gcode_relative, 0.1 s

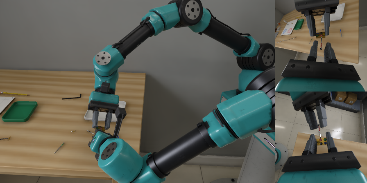R 801 4 162, 29 75 -60, 94 -12 31, 30. L 808 58 153, 9 -92 -39, -80 17 -58, 22. Camera 866 622 664, -25 -81 -52, -95 30 -1

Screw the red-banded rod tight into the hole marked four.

T1 G91 G1 X0.0 Y0.0 Z0.0 A0.0 B0.0 C0.0 S0.0
T2 G91 G1 X0.3 Y-0.4 Z0.0 A-0.7 B7.6 C1.0 S22.3
